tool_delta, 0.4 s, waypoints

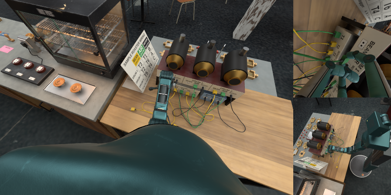R 149 703 505, 31 70 64, 32 -71 62, 31, tips 0 30 106, 19 11 151, -17 10 151. Base. Head 19 60. Camera 852, 0 87 50, 100 0 0

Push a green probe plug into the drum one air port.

R501513513502501498485t500500499i484491491m515491492
